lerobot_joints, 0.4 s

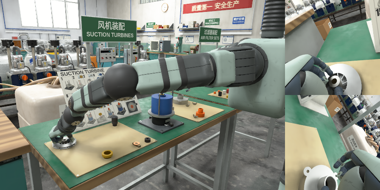R joints 105 47 49 67 26 -22 -84, 628 -345 85, 0 0 -100, 87 48 0, 27, tips 13 12 91, 13 66 92, 5 36 62, -8 33 55. L joints 81 62 70 67 20 5 -37, 613 465 10, 26 -34 -91, -80 -60 -1, 17, tips 14 -19 91, 14 -60 92, 6 -37 62, -8 -34 55. Torso joints 743. Base. Camera -164 769 416, 70 -67 -26, -69 -73 1
{"right_j1.pos": 105.2, "right_j2.pos": 47.4, "right_j3.pos": 48.8, "right_j4.pos": 66.8, "right_j5.pos": 25.7, "right_j6.pos": -21.6, "right_j7.pos": -83.9, "right_grip.pos": 33, "right_thumb_x.pos": 12.7, "right_thumb_y.pos": 11.8, "right_thumb_z.pos": 90.8, "right_index_x.pos": 13.0, "right_index_y.pos": 66.4, "right_index_z.pos": 91.7, "right_middle_x.pos": 5.4, "right_middle_y.pos": 36.2, "right_middle_z.pos": 61.8, "right_ring_x.pos": -8.3, "right_ring_y.pos": 33.5, "right_ring_z.pos": 55.1, "left_j1.pos": 81.2, "left_j2.pos": 61.9, "left_j3.pos": 70.1, "left_j4.pos": 66.9, "left_j5.pos": 20.1, "left_j6.pos": 5.3, "left_j7.pos": -37.0, "left_grip.pos": 21, "left_thumb_x.pos": 13.9, "left_thumb_y.pos": -18.7, "left_thumb_z.pos": 91.0, "left_index_x.pos": 13.8, "left_index_y.pos": -59.6, "left_index_z.pos": 92.1, "left_middle_x.pos": 5.6, "left_middle_y.pos": -36.5, "left_middle_z.pos": 61.9, "left_ring_x.pos": -8.1, "left_ring_y.pos": -34.0, "left_ring_z.pos": 55.0, "t1.pos": 743.3, "forward.pos": 0.0, "left.pos": 0.0, "turn_left.pos": 0.0}

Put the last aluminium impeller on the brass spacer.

{"right_j1.pos": 105.2, "right_j2.pos": 47.4, "right_j3.pos": 48.8, "right_j4.pos": 66.7, "right_j5.pos": 25.7, "right_j6.pos": -21.7, "right_j7.pos": -83.9, "right_grip.pos": 34, "right_thumb_x.pos": 12.6, "right_thumb_y.pos": 11.9, "right_thumb_z.pos": 90.9, "right_index_x.pos": 13.2, "right_index_y.pos": 66.1, "right_index_z.pos": 91.7, "right_middle_x.pos": 5.4, "right_middle_y.pos": 36.5, "right_middle_z.pos": 61.2, "right_ring_x.pos": -8.1, "right_ring_y.pos": 33.9, "right_ring_z.pos": 54.9, "left_j1.pos": 80.9, "left_j2.pos": 61.6, "left_j3.pos": 70.0, "left_j4.pos": 66.5, "left_j5.pos": 20.0, "left_j6.pos": 5.2, "left_j7.pos": -36.9, "left_grip.pos": 14, "left_thumb_x.pos": 15.1, "left_thumb_y.pos": -24.1, "left_thumb_z.pos": 90.9, "left_index_x.pos": 14.9, "left_index_y.pos": -54.5, "left_index_z.pos": 91.8, "left_middle_x.pos": 5.6, "left_middle_y.pos": -36.5, "left_middle_z.pos": 62.0, "left_ring_x.pos": -8.1, "left_ring_y.pos": -33.4, "left_ring_z.pos": 54.7, "t1.pos": 743.3, "forward.pos": 0.0, "left.pos": -0.1, "turn_left.pos": 0.0}
